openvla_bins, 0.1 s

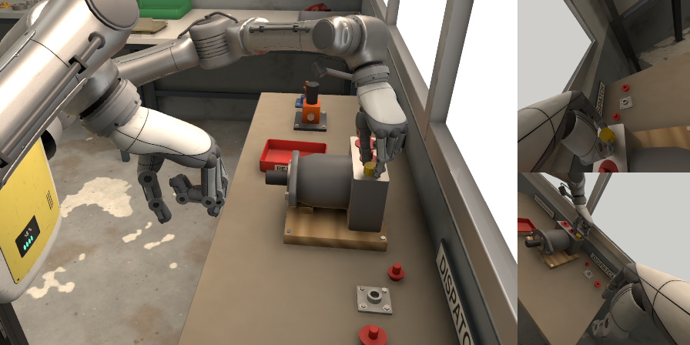R -87 44 557, 1 85 53, 99 -8 11, 27, tips 14 21 134, 17 81 135, 7 47 80, -11 43 72. L 210 -13 830, 2 84 53, -31 -50 81, 12, tips 15 -31 134, 17 -69 136, 7 -48 68, -11 -45 61. Base. Camera 595, -1 -85 -53

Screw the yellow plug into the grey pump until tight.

128 128 128 128 128 128 66 128 128 128 128 128 128 128 128 128 128 128 128 128 128 128 128 133 131 28 128 131 128 127 125 129 128 128 128 128 128 128 128 128 128
